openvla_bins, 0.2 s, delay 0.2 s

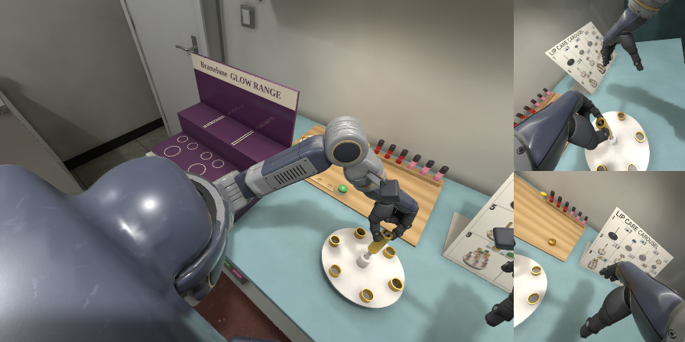R 419 207 372, 0 70 71, 77 -45 44, 96, tips 15 -12 123, 21 106 124, 4 106 125, -13 107 122, -28 104 102. L 269 134 459, 3 89 46, -100 5 -4, 8, tips 17 -30 124, 16 -61 125, 6 -45 63, -10 -43 56, -22 -42 51. Base. Head 51 46. Camera 606, 0 -70 -72

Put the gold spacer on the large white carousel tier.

128 128 128 128 128 128 255 128 128 128 128 128 128 128 128 128 128 128 128 128 128 128 128 135 134 128 128 128 0 128 128 128 128 128 128 128 128 128 128 128 128 128 128 128 128 128 128 128 128
